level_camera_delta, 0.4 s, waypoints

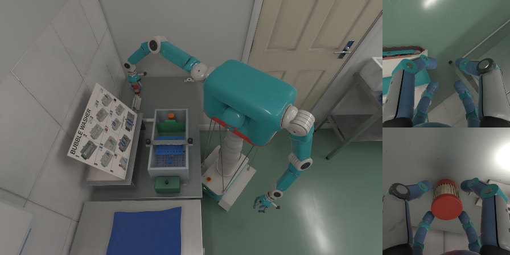R -431 1033 1139, -1 100 -2, -48 -3 -88, 60, tips 0 -37 124, 36 0 124, 0 37 124, -36 0 123. L 454 1470 373, -41 88 -25, 24 -16 -96, 40, tips 0 27 123, 26 0 123, 0 -26 123, -26 0 123. Base. Camera 1883, -1 81 59, 100 1 0

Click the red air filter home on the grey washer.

R499499500501500499488t500509500i491500500m500491500r508500500 L500500500500500500499t500500499i500500500m500500500r500500500 B500500500
